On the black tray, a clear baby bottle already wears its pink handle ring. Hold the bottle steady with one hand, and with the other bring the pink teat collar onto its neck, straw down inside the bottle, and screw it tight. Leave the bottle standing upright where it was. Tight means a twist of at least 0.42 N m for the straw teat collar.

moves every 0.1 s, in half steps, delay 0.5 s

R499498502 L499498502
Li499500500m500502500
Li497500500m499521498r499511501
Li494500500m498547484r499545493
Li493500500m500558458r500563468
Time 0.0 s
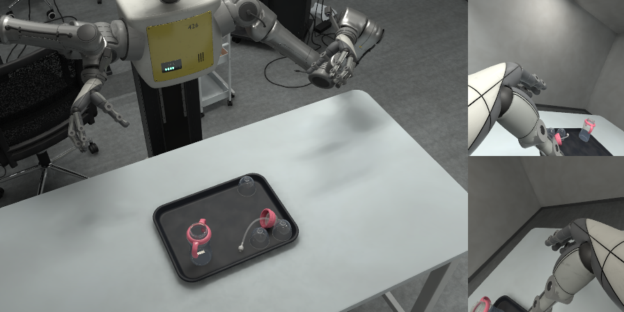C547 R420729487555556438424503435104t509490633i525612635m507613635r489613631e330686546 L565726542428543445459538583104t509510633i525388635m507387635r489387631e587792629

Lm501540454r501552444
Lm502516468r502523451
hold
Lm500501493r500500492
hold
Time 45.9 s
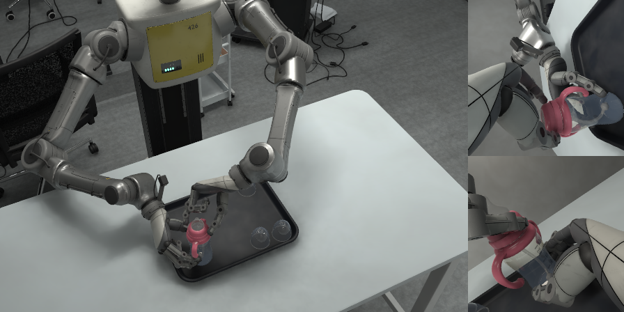C547 R478789439587544479477500403049t513516634i526581636m507582635r489547560e363778514 L480765441465564432590502456036t513486634i515416636m507452571r489455563e541710544

Rt504543486 L487494505498420504500m500500501r500500501
Rt504543486 L487496505497418503500
Rt504543486 L488498504497416501500
Rt504543486 L487498499497416501500t500502500
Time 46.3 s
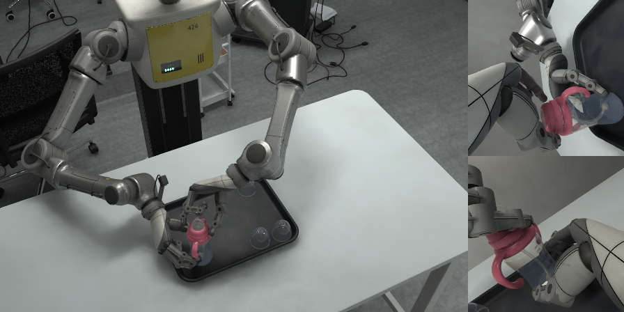C547 R478789439587544479477500403049t513516634i526581636m507582635r489547560e363778514 L479765441472564428594502465040t512489634i516412636m507453579r489456570e544707545

Rt504543486 L488498497498430499500t500498500i500504500e422506470
Rt504543486 L492498499498446499500t500497500i500505500e426498476
Rt504543486 L497498501496466498500t501493500i500507500
Rt504543486 Lt501491500i500509500
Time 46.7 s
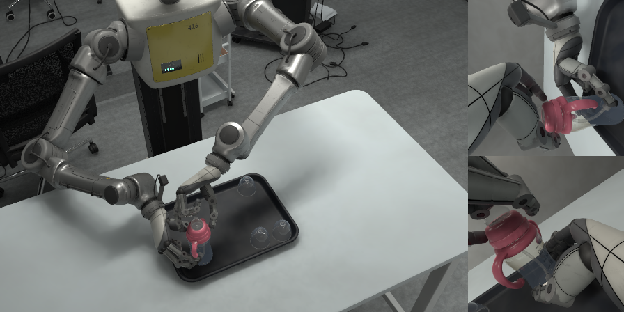C547 R478789439587544479477500403049t513516634i526581636m507582635r489547560e363778514 L478764441513563424598505521039t512487634i516411636m506453580r489456571e551708548

Rt504543486 Lt501492500i500510500
Rt504543486 Lt500501499i501504499
Rt504543486 Lt499496499i501507498m500500499r500500498
Rt504543486 Lt500492499i501510498m500500498
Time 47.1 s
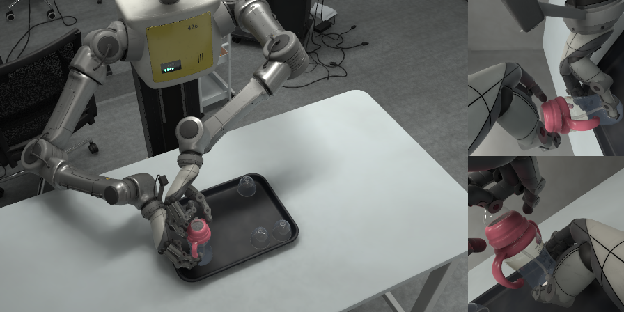C547 R478789439587544479477500403049t513516634i526581636m507582635r489547560e363778514 L478765440549564440574505567036t513486634i516414636m506453580r489456572e538710543

Rt504543486 L502498505501520498500t501491499m500500497r500500497
Rt504544486 L507498509503550499500t501492499
Rt504543486 L513498510503566499500t500492499
Rt504544486 L516500509503572499500t500492499m500500499
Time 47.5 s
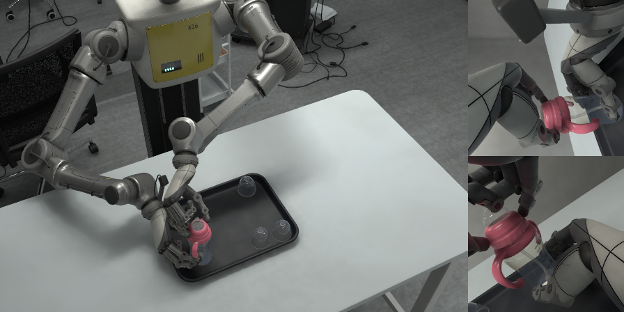C547 R478789439587544479477500403049t513516634i526581636m507582635r489547560e363778514 L478765441553563443570506571030t513482634i516419636m507453580r489456572e535710542

Rt504543486 L512500507502562501500t500491499i501509499
Rt504543486 L508498506502546501500t500490499i501510499m500500499r500500499
Rt504543486 L505498504502536501500t500490499
Rt504544486 L506500502500534500500t500489499i501511498m500500499
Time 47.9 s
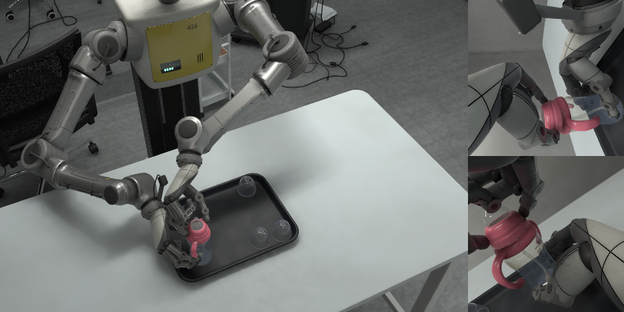C547 R477789439587544479477500403049t513516634i526581636m507582635r489547560e363779514 L477765441543562435581504558028t513482634i516421635m507453577r489456569e542710544

R501498503t504543486 L507500503500534500500t500488498i502512497
Rt504543486 L507500503502534501500t500486498i502513497m500500499r500500499
Rt504543486 L507500503502534501500t500485497i502514497
Rt504543486 L506500502503534499500t500484497i502516497m500500499r500499499
